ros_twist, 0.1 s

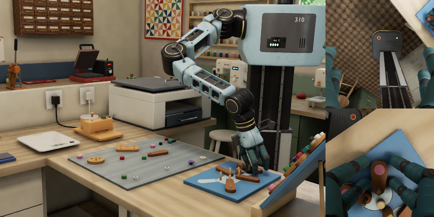R 430 -149 34, -7 33 -94, 97 23 0, 26, tips 19 -21 131, 19 21 131, -19 21 131, -19 -22 131. L 396 113 414, 0 0 -100, 0 -100 0, 112, tips 19 66 131, 19 -66 131, -19 -66 131, -19 66 131. Base. Camera 1587 -415 455, -98 -3 -21, -3 100 2

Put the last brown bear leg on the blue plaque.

right_twist: {linear: {x: -0.002, y: -0.009, z: 0.102}, angular: {x: -0.04, y: 0.02, z: -0.17}}
right_gripper: {position: 0.039}
right_thumb: {thumb_x: 0.000, thumb_y: -0.035, thumb_z: 0.000}
right_index: {index_x: 0.000, index_y: 0.034, index_z: 0.000}
right_middle: {middle_x: 0.000, middle_y: 0.028, middle_z: 0.000}
right_ring: {ring_x: 0.000, ring_y: -0.033, ring_z: 0.000}
left_twist: {linear: {x: 0.000, y: 0.000, z: 0.000}, angular: {x: 0.00, y: 0.00, z: 0.00}}
left_gripper: {position: 0.112}
left_thumb: {thumb_x: 0.000, thumb_y: 0.000, thumb_z: 0.000}
left_index: {index_x: 0.000, index_y: 0.000, index_z: 0.000}
left_middle: {middle_x: 0.000, middle_y: 0.000, middle_z: 0.000}
left_ring: {ring_x: 0.000, ring_y: 0.000, ring_z: 0.000}
cmd_vel: {linear: {x: 0.000, y: 0.000}, angular: {z: 0.00}}
